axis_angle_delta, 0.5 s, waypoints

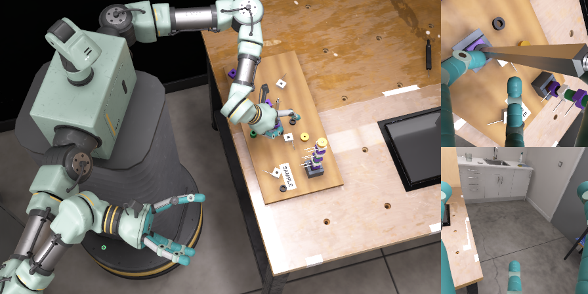R 419 -372 563, 100 3 -7, 0 -94 -35, 142, tips 0 -82 147, 71 41 147, -71 41 147. L 540 145 121, 52 28 -81, 72 36 59, 61, tips 0 62 147, 40 -22 147, -7 -4 147. Camera 583 -677 1749, -12 40 -91, 97 23 -2

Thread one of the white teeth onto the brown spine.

right position: 0.1 0.0 0.0; rotation: -0.10 0.26 -0.96 0.1
left position: 5.4 1.7 -3.2; rotation: -0.47 0.33 0.82 49.0; gripper: 6.1; thumb: 0.0 0.0 -0.1; index: 0.0 0.0 0.0; middle: 0.0 0.0 0.0
